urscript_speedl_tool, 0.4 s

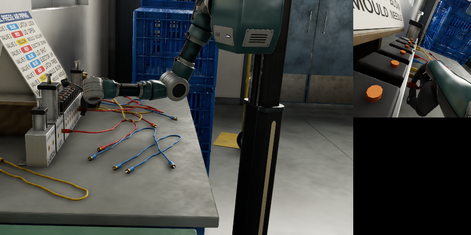R -350 453 1558, -32 89 33, 4 -34 94, 0, tips 16 36 105, 18 58 108, 6 46 62, -11 44 56, -23 42 51. Base. Camera 492, 1 28 96, 100 -5 0

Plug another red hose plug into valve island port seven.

speedl(in_tool([0.010, 0.000, 0.001, 0.00, 0.00, 0.00]), a=5)
rq_move(254)
set_thumb([0.000, 0.000, 0.000])
set_index([0.000, 0.000, 0.000])
set_middle([0.000, 0.000, 0.000])
set_ring([0.000, 0.000, 0.000])
set_little([0.000, 0.000, 0.000])
set_base([0.000, 0.000, 0.000])
